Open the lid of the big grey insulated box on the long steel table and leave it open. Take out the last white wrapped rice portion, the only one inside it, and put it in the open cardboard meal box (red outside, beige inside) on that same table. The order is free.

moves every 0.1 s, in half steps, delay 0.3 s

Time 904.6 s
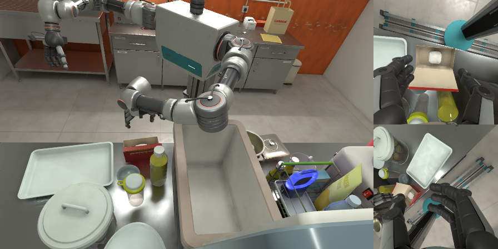C543 R360634470505589455420530552056t500424645i523498639m500497639r477488636e377590579 L459677433494597523597500526094t500557645i523445647m500445647r477445647e528603371

hold
hold
hold
hold
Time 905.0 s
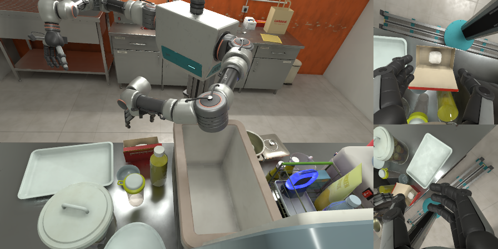C543 R360634470505589455420530552056t500424645i523498639m500497639r477488636e377590579 L459677433494597523597500526094t500557645i523445647m500445647r477445647e528603371

done
